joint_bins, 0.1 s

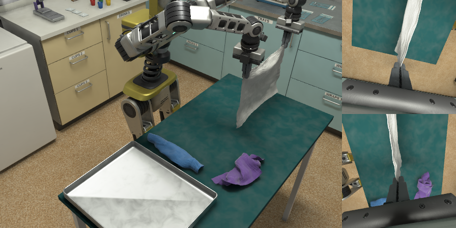R joints 130 4 -125 80 -41 70 144, 454 12 297, 0 7 -100, 100 2 1, 2. L joints 122 55 -117 80 111 -93 -74, 484 359 296, -1 -7 -100, -100 8 1, 2. Torso joints 477. Base. Camera 881 -1111 1003, -45 64 -62, 81 58 1

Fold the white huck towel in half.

122 126 128 115 127 132 119 7 122 118 130 112 129 128 122 6 128 128 128 128
